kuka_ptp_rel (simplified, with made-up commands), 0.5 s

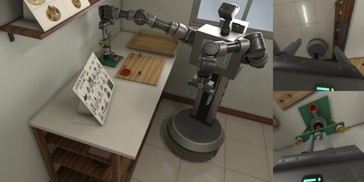R joints -53 128 -26 25 -52 85 149, 369 -835 224, 0 0 -100, 98 21 0, 29. L joints 126 0 -128 66 -71 48 152, 607 102 234, 0 0 -100, 0 -100 0, 110. Torso joints 627. Base. Camera 1576 373 1001, -64 -46 -62, -61 79 5

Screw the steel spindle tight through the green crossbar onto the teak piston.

R: PTP_REL {A1 -2.84, A2 -0.47, A3 0.04, A4 -3.46, A5 -1.12, A6 2.88, A7 15.44}
R: GRIP(40.1)
L: PTP_REL {A1 0.01, A2 -0.08, A3 -0.02, A4 -0.06, A5 -0.02, A6 0.04, A7 0.00}
